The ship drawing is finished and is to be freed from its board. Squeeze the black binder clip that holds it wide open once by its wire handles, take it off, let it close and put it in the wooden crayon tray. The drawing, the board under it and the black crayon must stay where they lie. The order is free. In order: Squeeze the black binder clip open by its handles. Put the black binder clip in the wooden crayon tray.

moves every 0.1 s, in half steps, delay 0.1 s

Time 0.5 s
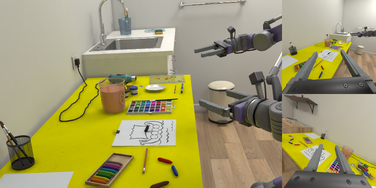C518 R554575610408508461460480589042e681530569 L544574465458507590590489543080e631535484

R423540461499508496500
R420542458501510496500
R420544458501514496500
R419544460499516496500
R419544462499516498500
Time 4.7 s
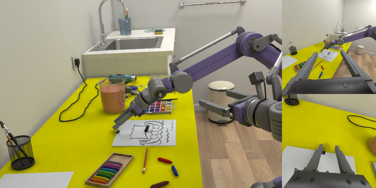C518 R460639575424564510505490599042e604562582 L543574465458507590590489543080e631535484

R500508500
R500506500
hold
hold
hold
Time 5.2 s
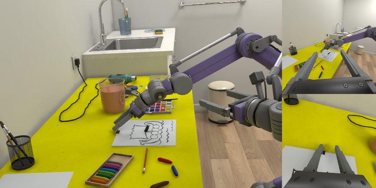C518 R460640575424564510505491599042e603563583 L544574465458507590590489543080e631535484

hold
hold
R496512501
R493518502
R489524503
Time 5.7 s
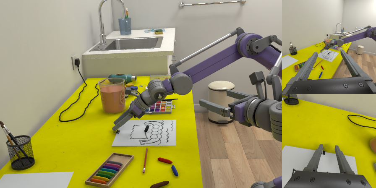C518 R460640575424564510505491599041e603563583 L544574465458507590590489543080e631535484

R487530503
R484534504
R483538504
R483536504
R484536506
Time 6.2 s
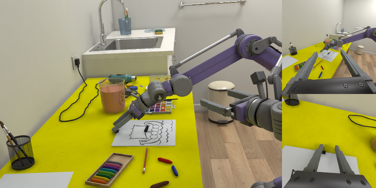C518 R459641575423563508505492600041e602564583 L544574465458507590590489543080e631535484

hold
R484536506
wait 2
R482536506
R480534505
R476532506
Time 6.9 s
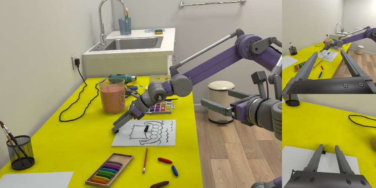C518 R459641575422562508504493600041e602565583 L545574465458507590590490543080e631535484

R471530507
R471530507
R473530508
R477530509
R482530508
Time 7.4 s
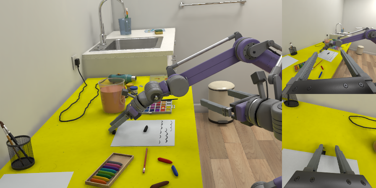C518 R455641575422563508504493600042e600568583 L544574465458507590590489543080e631535484

hold
hold
hold
R486526507
R488524505
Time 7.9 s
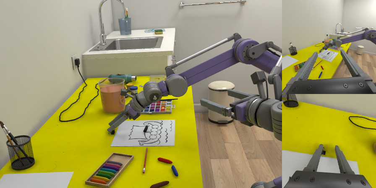C518 R454641575423563508504493600042e600569583 L544574465458507590590489543080e631535484

R492516506
R497508505
R499502504
R502496500
R500492498502502499500
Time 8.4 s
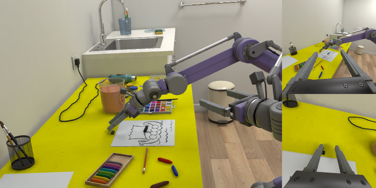C518 R455639576423564509505492600042e600568583 L544574465458507590590489543080e631535484

R498488493498502500500
R496490484494504499500
R494498474492506500500
R494510474489506502500
R495516480491506502500
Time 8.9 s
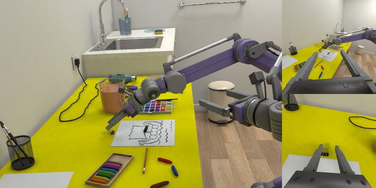C518 R453638571424564509509496600042e600568581 L544574465458507590590489543080e631535484

R498514491
R500512498498500500500
hold
hold
hold
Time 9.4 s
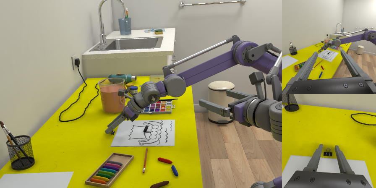C518 R453641570424564508510500599042e599570580 L544574465458507590590489543080e631535484

R500500500500500500468
hold
R500500498
hold
hold
hold
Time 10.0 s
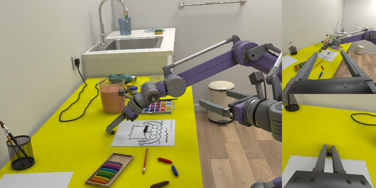C518 R453641569424564508510500599016e599570580 L544574465458507590590489543080e631535484

R500502500500500500493
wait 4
R500486498500506498500
R502470490501510494500
R508456469499514494500
R515452446499516494500
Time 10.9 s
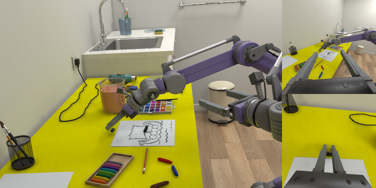C518 R453638569426566511514499599016e599570579 L543574465458507590590489543080e631535484

R519456422501516494500
R521466406502514499500
R523476399502510500500
R523486397501506502500
R521494396499506504500
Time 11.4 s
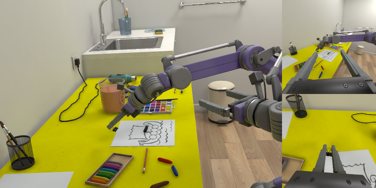C518 R459626544430568522528498596016e600572568 L544574465458507590590489543080e631535484

R521502396499506504500
R520510402501504504500
R519516412501504506500
R515524432
R510528451500500502500
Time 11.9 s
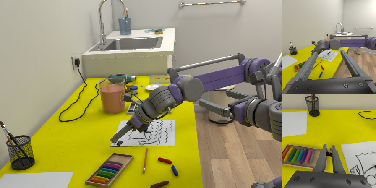C518 R465629517428565525532500595016e601582554 L544574465458507590590489543080e631535484

R504524474
R502518490
R500510498
hold
hold
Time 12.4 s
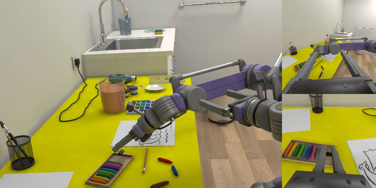C518 R466633512427564525532500595016e601587550 L544574465458507590590489543080e631535484

hold
R500500500
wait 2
R500510500
R500520498
R500524498
R500524500
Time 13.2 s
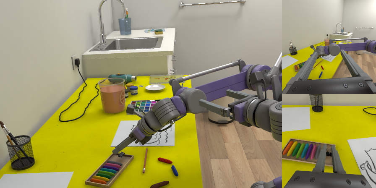C518 R466636512427564525532500595016e601588550 L544574465458507590590489543080e631535484

R500518500
R500512500
R500506500
hold
hold
R500500500
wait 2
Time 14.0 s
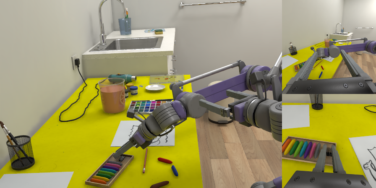C518 R466640512427564525532500595016e601588550 L544574465458507590590489543080e631535484

hold
R500500500500500500510
R500500500500500500509
hold
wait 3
R500496500
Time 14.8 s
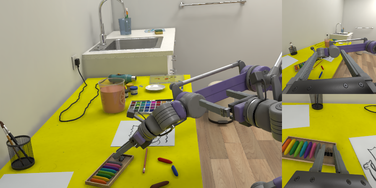C518 R466640512427564525532500595025e601589550 L544574465458507590590489543080e631535484

R502486499
R509470498
R518450494
R531436489
R547430483
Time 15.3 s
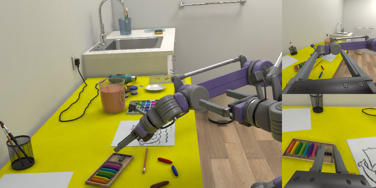C518 R468633512428564525532500595025e602584551 L543574465458507590590489543080e631535484

R559434479
R561448478
R556462481
R547474485
R531484489
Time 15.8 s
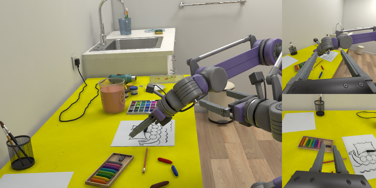C518 R485616506427564524532500595025e612565553 L544574465458507590590489543080e631535484

hold
R502500499
hold
hold
hold
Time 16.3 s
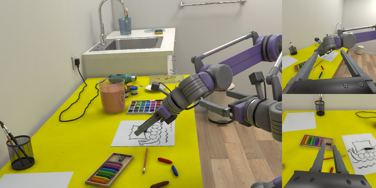C518 R488615505427564525532500595025e614561553 L544574465458507590590489543080e631535484

hold
hold
hold
hold
hold
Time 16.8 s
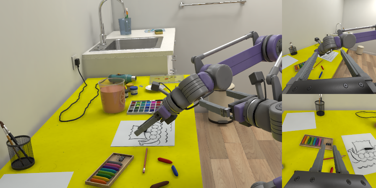C518 R488615505427564525532500595025e614561553 L544574465458507590590489543080e631535484

done
